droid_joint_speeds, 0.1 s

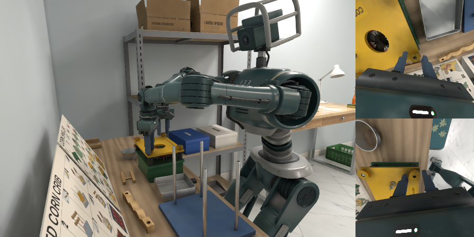R joints 111 57 -115 118 -84 79 120, 399 -242 141, 1 0 -100, -88 -47 0, 37. L joints 99 8 -101 80 -80 81 -131, 477 -19 141, 1 0 -100, 36 93 0, 38. Torso joints 372. Base. Camera 508 849 455, -16 -96 -22, -99 17 -2

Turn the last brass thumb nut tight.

[0.01, 0.02, 0.00, 0.01, 0.00, 0.01, -0.01, 0.66, 0.00, -0.01, 0.00, 0.00, 0.00, 0.00, 0.00, 0.66, -0.001, 0.000, 0.000, 0.00]
